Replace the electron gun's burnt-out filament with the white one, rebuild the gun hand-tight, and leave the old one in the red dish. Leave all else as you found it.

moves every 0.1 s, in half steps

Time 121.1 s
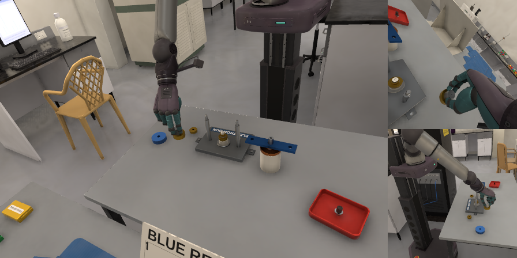C536 R469617413500600500493500400017t515530624i524561626m506564625r491540558l479540553e479500503

R584406509500502500500i498491497l500501499
R600424509m500493497r499501499l500501499
R612440511500502500500
R616470512
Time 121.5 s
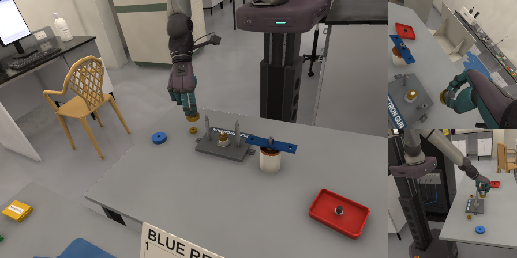C536 R483602414500600499492499400017t515530625i524561626m506563625r490541557l478541552e490481499

R614502511500504498500r500502499l500501499
R594548510
R566582508
R538596506500502500500
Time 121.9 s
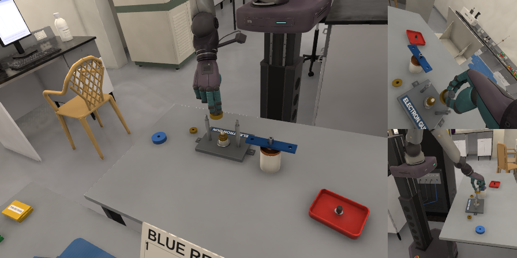C536 R502606416500600500490500400017t515530625i524561626m506563625r490543556l478542551e498476484

R517590505
R508566503
R503544505
R502522502
